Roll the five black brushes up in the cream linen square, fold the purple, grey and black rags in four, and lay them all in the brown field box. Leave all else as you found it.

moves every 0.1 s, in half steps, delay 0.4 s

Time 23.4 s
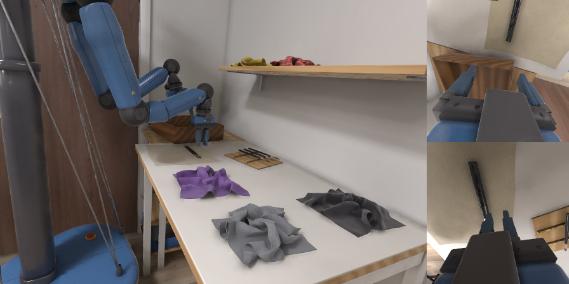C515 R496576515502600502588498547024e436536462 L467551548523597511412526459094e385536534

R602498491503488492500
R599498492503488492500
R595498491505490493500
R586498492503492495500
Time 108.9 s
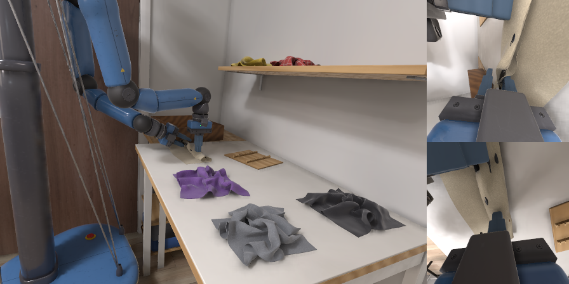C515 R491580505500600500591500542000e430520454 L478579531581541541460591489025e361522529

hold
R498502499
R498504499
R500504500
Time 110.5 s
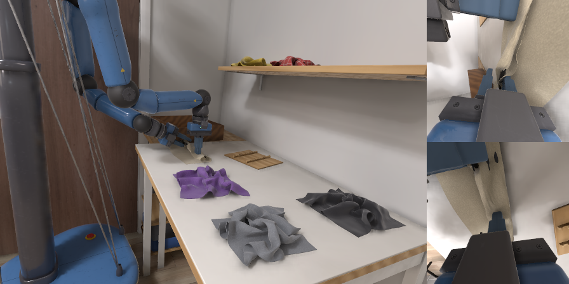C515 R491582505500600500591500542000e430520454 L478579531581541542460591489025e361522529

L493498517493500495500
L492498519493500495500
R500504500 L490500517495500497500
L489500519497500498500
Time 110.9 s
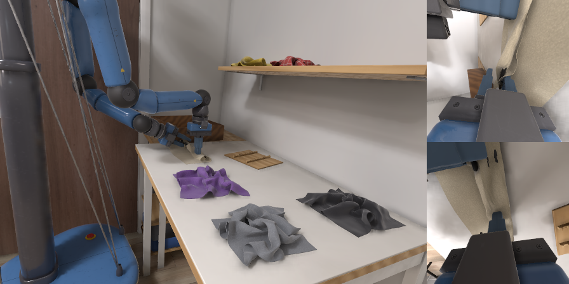C515 R491582505500600500591500542000e430520454 L478579532581541541460591488025e361522529

L490500517
L489500519
L487500518
L486500520
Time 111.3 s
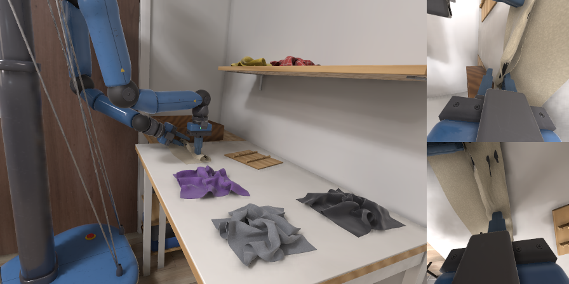C515 R491583505500600500591500542000e430520454 L476579536583540539463591484025e357522531

L486500520
L488500514
L491498509
L492498501499500502500
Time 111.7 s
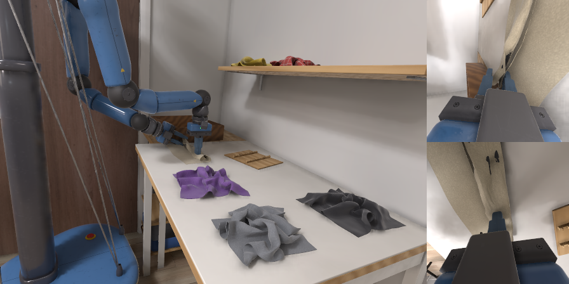C515 R491583505500600500591500542000e430520454 L473579540583540539463592484025e354522531

L489496495498500503500
L483492490497500505500
L479490488497500508500
L479490485496500509500
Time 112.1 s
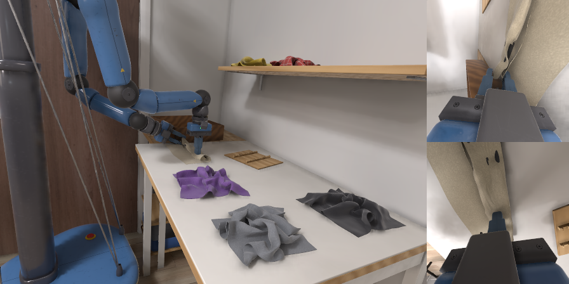C515 R491583505500600500591500542000e430520454 L471579543583540539463591484025e351522532

L479490485495500511496
L485488490495500511500
L492488494494500513500
L499490494493500517500
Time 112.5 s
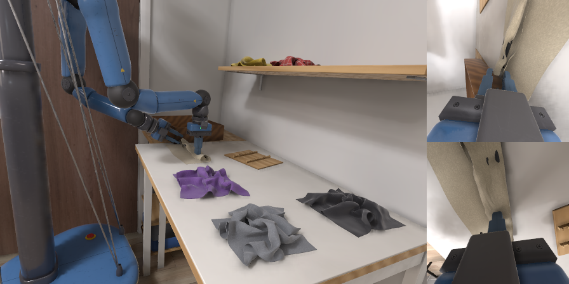C515 R491583505500600500591500542000e430520454 L467577540581545538459589481025e347522533

L507490493491498520496
L514490490488498524500
L518490485488500528496
L520490482485500531500
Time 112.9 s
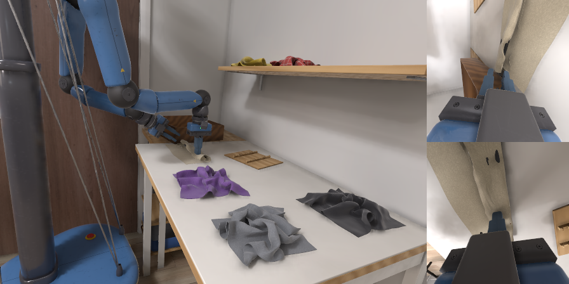C515 R491583505500600500591500542000e430520454 L464575538576554536451584477021e344522534

R500504500 L522490483484500533497
L523492485484500533500
L522494483485500531497
L518498488486500530500
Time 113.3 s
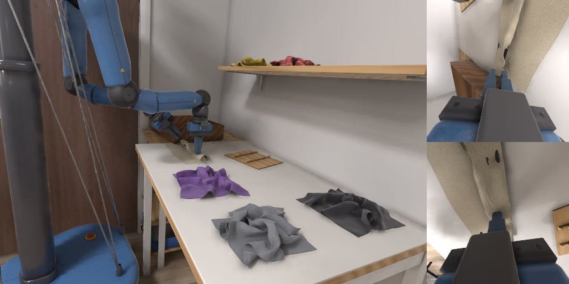C515 R491583505500600500591500542000e430520454 L467573535564571530436571470013e350522532

L517502493486500530497
L518506495486500530500
L518508495485500531500
L517510497485500531500
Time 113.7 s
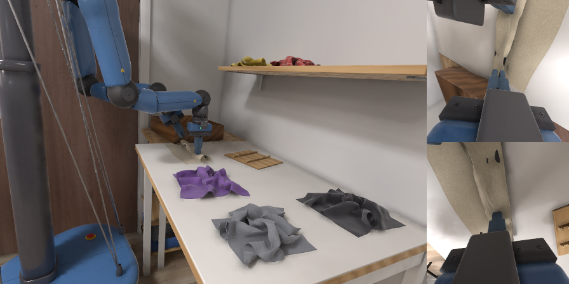C515 R491583505500600500591500542000e430520454 L471571532545587521421549463004e364522530

L518512498486500530500
L517512500488500528500
L514510500488500524500
L510506500490500517500
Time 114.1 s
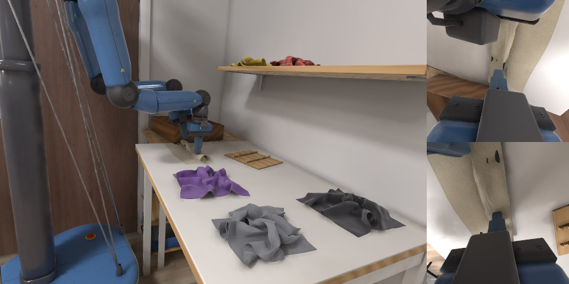C515 R491583505500600500591500542000e430520454 L475573531523597511412526459000e380519529

L507504500495500511500
L504502501498500506500
hold
hold
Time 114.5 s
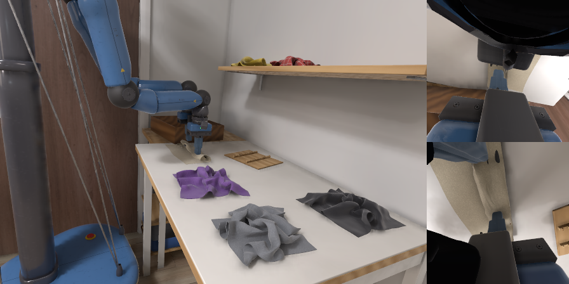C515 R491583505500600500591500542000e430520454 L478575531504600502409504458000e395513530

hold
L500506500
L500514500
L498522499
L500526497
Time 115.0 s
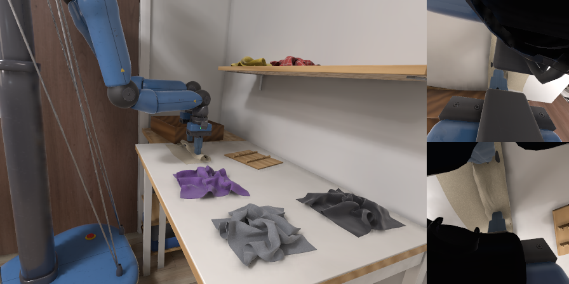C515 R491583505500600500591500542000e430520454 L479576531500600500409500458000e400510531

L501522498
L500516500
hold
L500502500
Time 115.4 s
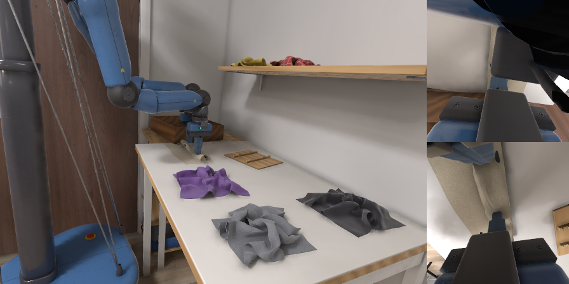C515 R491583505500600500591500542000e430520454 L479578531500600500409500458000e400510531

R501502498
hold
R500504500 L500500500
hold
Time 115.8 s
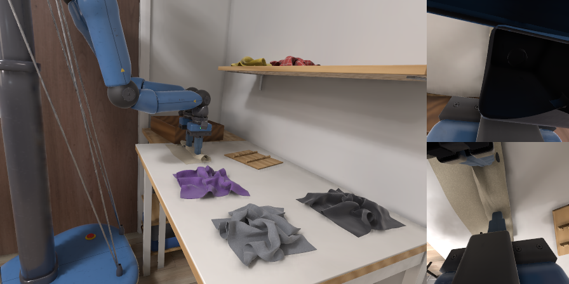C515 R491583505500600500591500542000e430520454 L479582530500600500409500458000e400510531

L500502500
hold
L500502500
hold
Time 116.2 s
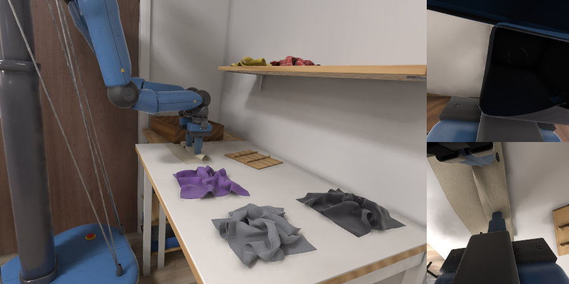C515 R491583505500600500591500542000e430520454 L479582530500600500409500458000e400510531

L500502500
hold
R497502498 L498502499
R495502497 L494502498
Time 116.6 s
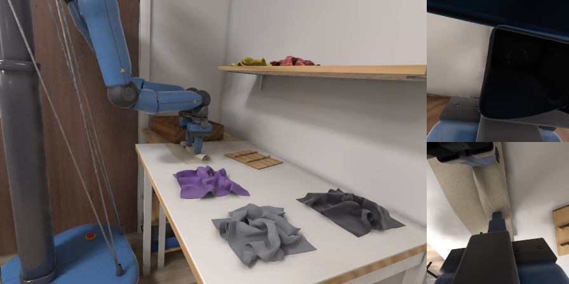C515 R491583505500600500591500542000e430520454 L479582530500600500409500458000e400510531

R491502496 L491502496
R487504494 L487502494
R484502491 L483502493498500499500
R481502492 L481504492
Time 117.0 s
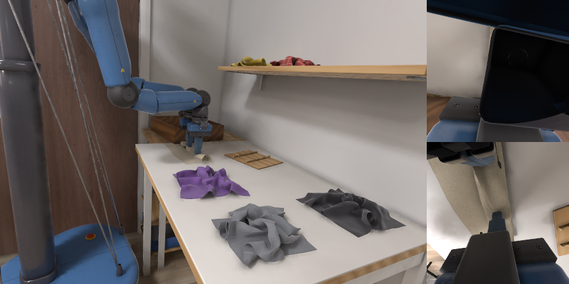C515 R490583505500600500591500542000e429520454 L479583530500600500409500458000e400510531

R480504491 L481506492
R480502491 L480506491
R480502491 L480506491
R481504492 L480506491
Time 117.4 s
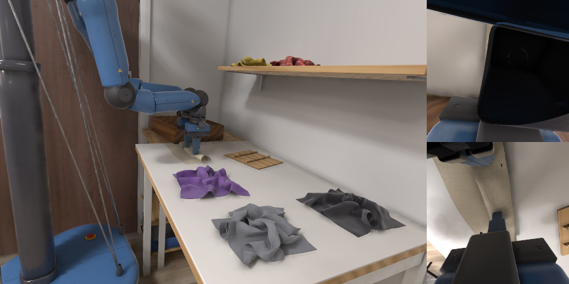C515 R489583504500600500591500542000e427521452 L477583529500600500409500458000e397512530

R483504493 L483506493
R486504492 L485506494
R491502496 L489506495
R495502497500498500500 L492506497
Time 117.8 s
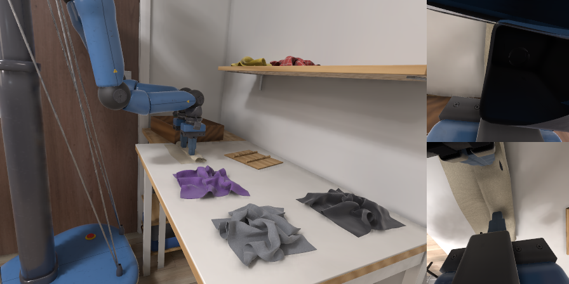C515 R484583502500600500591500542000e424521449 L472583527501600500409501458000e393514530

hold
R498502499
hold
hold
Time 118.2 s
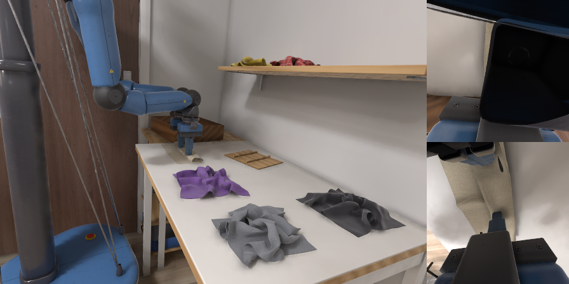C515 R481583501500600500591500542000e421522448 L470583526501600500409501458000e390515530

R498494499 L498496499
R498484499 L497486500
R502476501499502502500 L500480500502498501500
R502476501499502502540 L502478501502498501540
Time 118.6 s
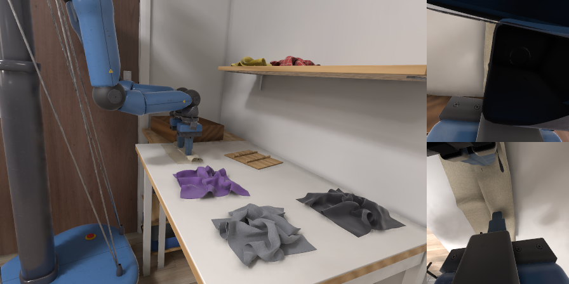C515 R481583500500600500590499543000e421522447 L469583526501600500409501458000e390515530

R504484501499500502540 L503484502499500502540
R510494503499500502540 L505494503498500503540
R512498504499500504540 L507498505498500503540
R512498504499500504540 L508498506498500503540
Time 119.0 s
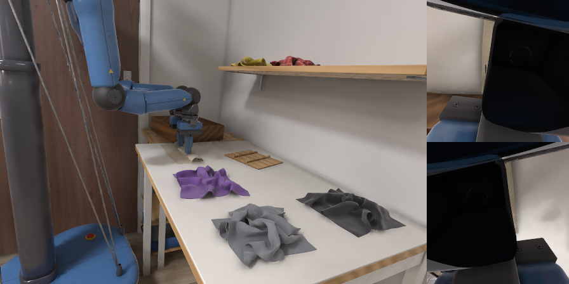C515 R481581500500600500590500543000e421522447 L469581526500600500409500458000e389516529

R509500501499500502535 L507500505499500504535
R507500500
R503502500 L500502500500500500500
R500504497499500502500 L499504502
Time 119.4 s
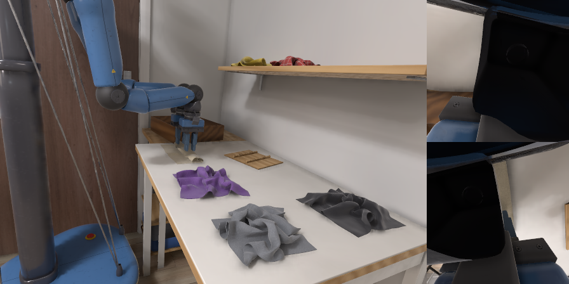C515 R482578501498600499591502542027e423521449 L470578526498600499410498457027e391515530

R498508499 L499506502
R500510500500500500500 L500510500
R500516500 L500516500
R500520500 L500518500
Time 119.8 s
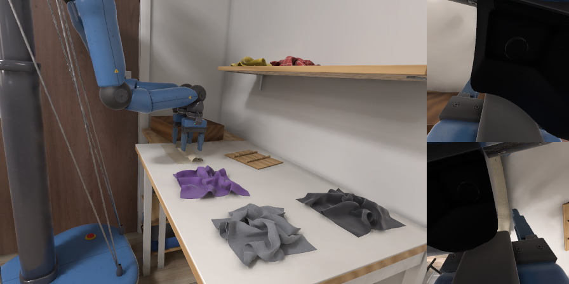C515 R484578501497600499591503542062e425521450 L471579527496600499410496457062e393514530

R500518500 L500518500
R500512500 L500514500
R498506499
hold
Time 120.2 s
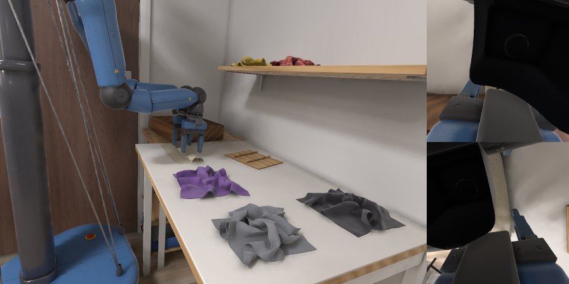C515 R484581501496600498591504542062e425521450 L471581527496600499410496457062e393514530

R500500500
L500500500
hold
R502504501 L502502501
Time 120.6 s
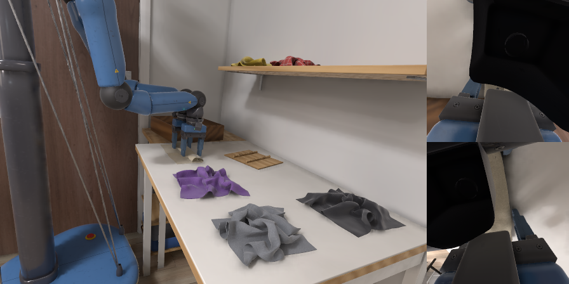C515 R484584501496600498591504542062e425521450 L471584527496600499410496457062e394514530

R502508501 L504504501
hold
R500502500
R500502500
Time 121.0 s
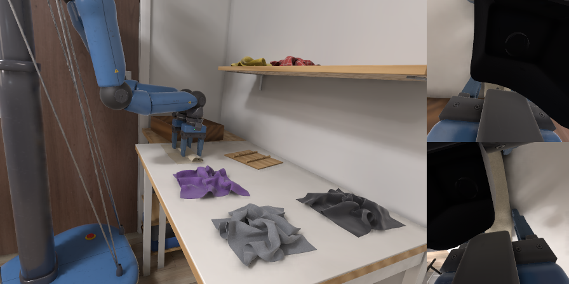C515 R484584501496600498591504542062e425521450 L471584527496600499410496457062e394514530

R498502499500500500497 L497502500500500500497
hold
L500502500
R498502499500500500497 L500502500500500500496
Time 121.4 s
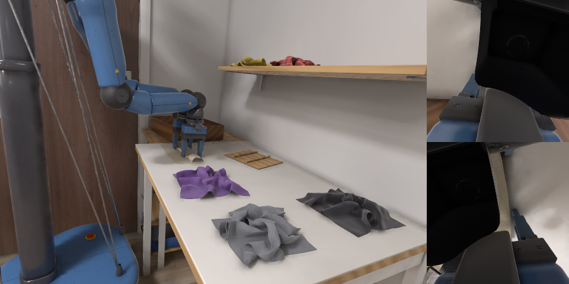C515 R484585501496600498591504542062e425521451 L471585527496600499410496457062e394513530

L500502500500500500497
R497502498499500502497 L497502498
R494502498 L495502497500500500497
R492502497499500502497 L494502498
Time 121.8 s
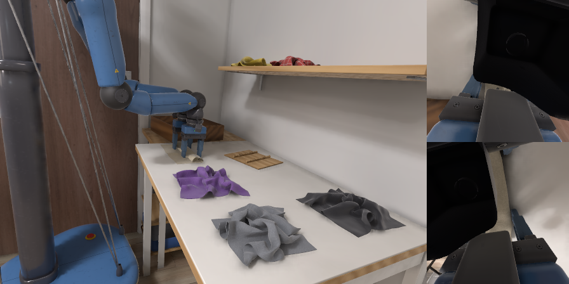C515 R484585501497600498591504542059e425521450 L471585527497600499410496457059e394513530

R492502497 L492502497499500502497
R492502497499500502497 L491502496
R491502496 L491502496500500503497
R491502496499500502497 L492502497
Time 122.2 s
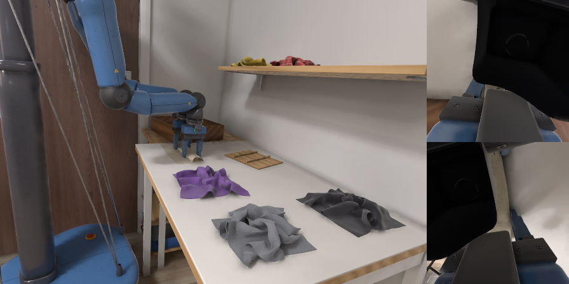C515 R484585501497600498591503542054e425521450 L471585527497600499410497457054e394514530

R493502495 L492502497499502502497
R493502495499500502497 L491502496
R491502496 L491502496499500502497
R491500496499500502497 L493502495
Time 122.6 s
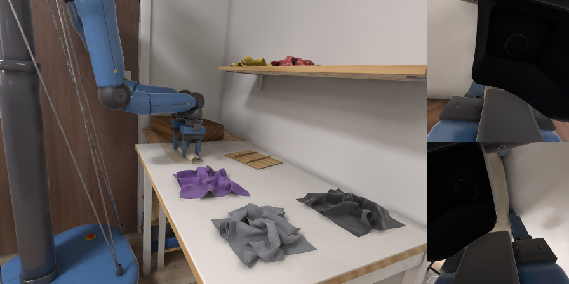C515 R483585500497600498591503542050e424521449 L470585527497600499410497457049e393514530

R492502497 L493502495499500502497
R495502497500498500497 L493502495
R493502495 L492504497502500501497
R492500497499500502497 L492504497
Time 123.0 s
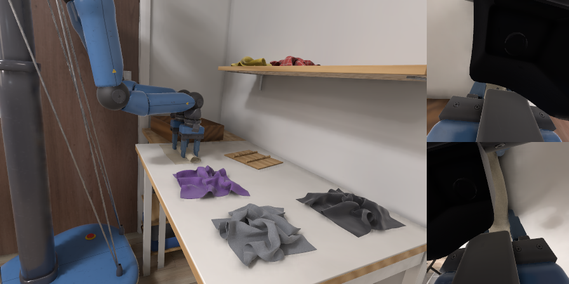C515 R482585500497600498591503542045e423521449 L469585526497600499410497457044e391515530

R492502497 L492502497499500502497
R495502497499500502497 L491504496
R493502495 L492504497499502502497
R495502497499500502497
